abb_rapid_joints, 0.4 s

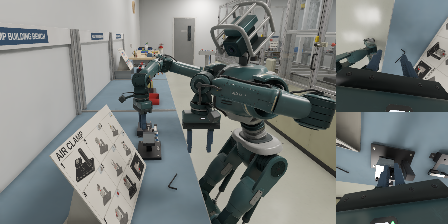R joints 108 10 -108 76 -68 81 49, 501 -14 130, -2 0 -100, 20 -98 0, 13. L joints 118 76 -104 114 101 -99 -64, 383 358 180, 1 0 -100, 98 -21 1, 50. Torso joints 337. Base. Camera 661 1001 517, -25 -92 -30, -97 26 0
T_ROB_R: MoveAbsJ [108.0,10.2,-108.4,76.0,-67.9,80.9,49.5], vmax, fine, tool0;
T_ROB_R: g_MoveTo 13.4;
T_ROB_L: MoveAbsJ [118.3,75.7,-103.7,113.6,101.4,-99.4,-64.3], vmax, fine, tool0;
T_ROB_L: g_MoveTo 49.9;
Set_torso [336.8];
Set_base [0.0,0.0,0.0];

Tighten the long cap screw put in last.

T_ROB_R: MoveAbsJ [109.5,10.2,-110.7,76.4,-65.8,79.3,61.4], vmax, fine, tool0;
T_ROB_R: g_MoveTo 0.0;
T_ROB_L: MoveAbsJ [118.3,75.6,-103.7,113.6,101.4,-99.5,-64.3], vmax, fine, tool0;
